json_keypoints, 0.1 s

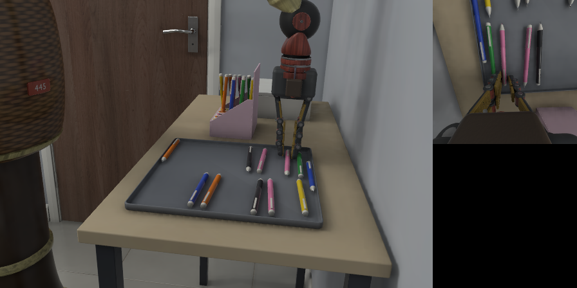R 706 220 26, -1 0 -100, -97 -22 1, 17. Base. Camera 893 -656 347, -36 87 -34, 92 39 2
{"arm": {"points": [707.1, 220.5, 146.0, 724.2, 224.4, 25.9, 688.6, 216.3, 26.1]}, "base": [0.0, 0.0, 0.000]}

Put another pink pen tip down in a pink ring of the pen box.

{"arm": {"points": [706.9, 220.5, 145.8, 716.1, 222.7, 25.8, 696.2, 218.1, 25.9]}, "base": [-0.2, 0.2, 0.000]}
